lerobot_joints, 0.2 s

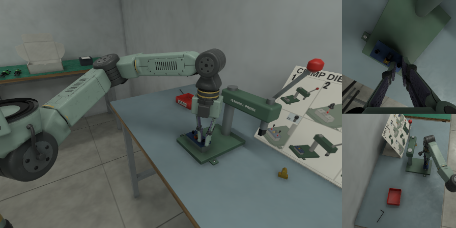R joints -25 106 79 102 72 97 -96, 654 -230 67, 0 0 -100, 28 -96 1, 14. Torso joints 536. Base. Camera 211 -467 416, 67 58 -47, 65 -76 -1
{"j1.pos": -25.0, "j2.pos": 105.7, "j3.pos": 79.2, "j4.pos": 101.6, "j5.pos": 72.4, "j6.pos": 96.7, "j7.pos": -95.7, "grip.pos": 12, "t1.pos": 536.4, "forward.pos": 0.0, "left.pos": 0.0, "turn_left.pos": 0.0}

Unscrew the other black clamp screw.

{"j1.pos": -24.0, "j2.pos": 102.8, "j3.pos": 77.1, "j4.pos": 101.3, "j5.pos": 74.9, "j6.pos": 99.9, "j7.pos": -68.6, "grip.pos": 12, "t1.pos": 536.3, "forward.pos": 0.1, "left.pos": 0.0, "turn_left.pos": 0.0}
